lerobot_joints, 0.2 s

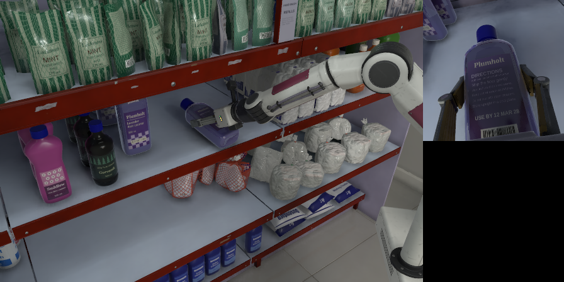R joints -73 45 82 70 -19 -59, 344 765 1007, 53 70 -48, 80 -60 0, 88. Camera -740 520 1600, 83 17 -52, 20 -98 0
{"j1.pos": -72.8, "j2.pos": 44.8, "j3.pos": 81.8, "j4.pos": 70.0, "j5.pos": -18.7, "j6.pos": -59.2, "grip.pos": 61}

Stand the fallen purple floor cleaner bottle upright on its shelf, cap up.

{"j1.pos": -74.2, "j2.pos": 40.7, "j3.pos": 87.9, "j4.pos": 57.9, "j5.pos": -23.7, "j6.pos": -46.4, "grip.pos": 55}
